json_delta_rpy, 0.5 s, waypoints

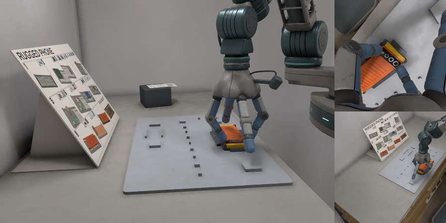R 425 191 39, 0 0 -100, 99 12 0, 47, tips 0 -34 157, 115 0 146, 0 32 157, -115 0 146. Camera 524 933 286, 9 -97 -24, -100 -8 -4

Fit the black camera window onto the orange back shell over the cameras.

{"arm": {"position": {"x": -6.2, "y": -0.7, "z": 54.5}, "rotation": {"roll": 0.0, "pitch": -0.1, "yaw": 0.0}, "grip": 0.56, "thumb": {"thumb_x": 0.0, "thumb_y": -20.2, "thumb_z": 0.4}, "index": {"index_x": 9.2, "index_y": 0.0, "index_z": -7.8}, "middle": {"middle_x": 0.0, "middle_y": 22.6, "middle_z": 0.4}, "ring": {"ring_x": -9.1, "ring_y": 0.0, "ring_z": -7.8}}}
